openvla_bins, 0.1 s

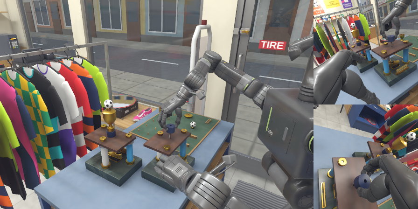R 59 95 918, -1 91 41, -96 11 -26, 31, tips 15 22 124, 24 67 125, 7 68 125, -10 43 56, -22 42 51. L 70 219 664, 8 52 85, 66 61 -44, 96, tips 15 12 123, 21 -106 124, 4 -106 125, -13 -107 122, -28 -104 102. Base. Camera 1606, 0 -91 -40

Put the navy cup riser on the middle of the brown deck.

128 129 128 128 128 128 43 128 128 128 128 128 128 128 128 128 128 128 128 128 128 128 128 128 128 128 128 128 255 128 128 128 128 128 128 128 128 128 128 128 128 128 128 128 128 128 128
